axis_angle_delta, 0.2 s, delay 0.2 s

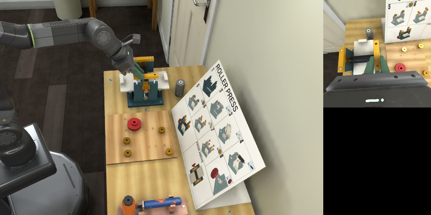R 575 -145 172, 52 -24 -82, -40 -92 2, 17. Base. Camera 198 -833 937, 37 52 -77, 85 -52 5

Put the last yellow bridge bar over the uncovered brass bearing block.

position: 0.0 0.1 -0.6; rotation: 0.62 -0.35 0.70 0.1; gripper: 0.0
base: 0.0 0.0 0.0
